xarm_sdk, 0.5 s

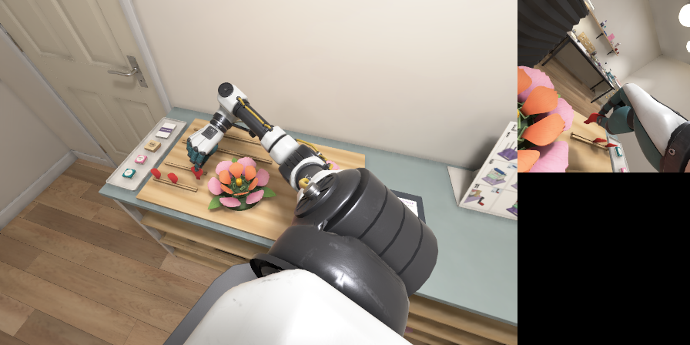R 454 -298 143, 19 49 -85, -18 87 46, 0, tips 15 40 124, 16 53 126, 6 45 63, -10 43 56, -22 42 51. Base. Head -53 53. Camera 35 -66 691, 36 -48 -80, -80 -60 0
arm.set_servo_cartesian([453.5, -298.0, 143.0, 151.6, 14.4, -176.2])
arm.set_gripper_position(0)
arm.move_thumb(14.9, 40.3, 124.1)
arm.move_index(16.4, 52.9, 125.5)
arm.move_middle(6.4, 45.4, 62.5)
arm.move_ring(-10.0, 42.6, 55.9)
arm.move_little(-21.9, 42.2, 50.8)
base.move(0.0, 0.0, 0.0)
head.move(-53.1, 52.7)

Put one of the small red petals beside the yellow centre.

arm.set_servo_cartesian([454.6, -297.8, 141.9, 151.4, 14.3, -176.2])
arm.move_thumb(15.9, 47.6, 121.7)
arm.move_index(17.4, 46.2, 122.2)
arm.move_middle(6.3, 45.4, 62.4)
arm.move_ring(-10.5, 42.1, 56.5)
arm.move_little(-21.6, 42.3, 50.6)
base.move(0.2, 0.0, 0.0)
